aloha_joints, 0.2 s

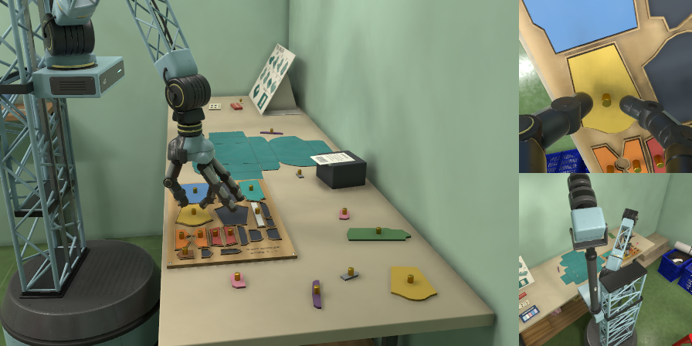R joints 56 50 9 100 -13 31 -27, 500 -522 44, 0 -1 -100, 98 -21 0, 28, tips 0 -26 176, 30 115 165, 0 26 178, -30 111 168. Torso joints 552. Base. Camera 649 -1738 582, 2 93 -36, 100 -2 0
[0.981, 0.872, 0.153, 1.739, -0.235, 0.545, -0.465, 0.18, 0.000, -0.026, 0.176, 0.030, 0.115, 0.165, 0.000, 0.026, 0.178, -0.030, 0.111, 0.168, 0.552, 0.000, 0.000, 0.000]

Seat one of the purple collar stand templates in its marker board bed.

[0.934, 0.832, 0.149, 1.797, -0.230, 0.526, -0.428, 0.20, 0.000, -0.028, 0.176, 0.030, 0.124, 0.158, 0.000, 0.026, 0.178, -0.030, 0.121, 0.160, 0.552, 0.000, 0.000, 0.000]
